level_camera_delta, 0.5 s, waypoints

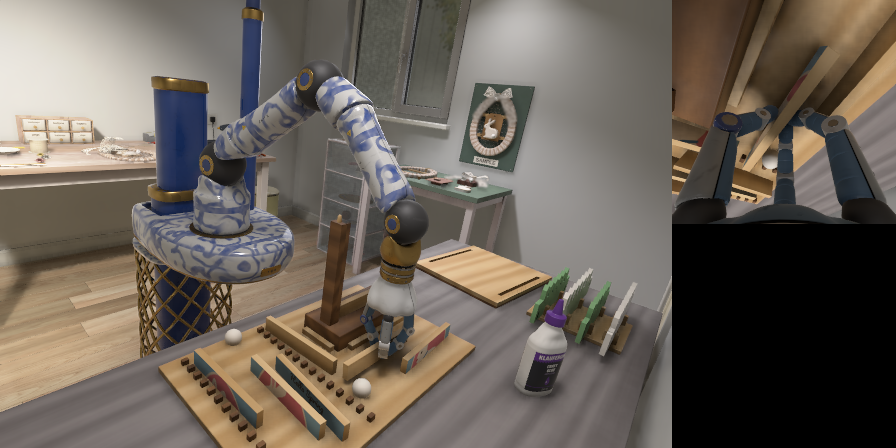R 137 436 610, -1 100 0, 73 0 -69, 9, tips 0 -16 146, 7 8 144, -8 7 143. Base. Camera 1277, 3 31 95, 99 -11 0

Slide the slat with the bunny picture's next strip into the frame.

R495313561500500500491t500510495i496493496m505494496 B500500500
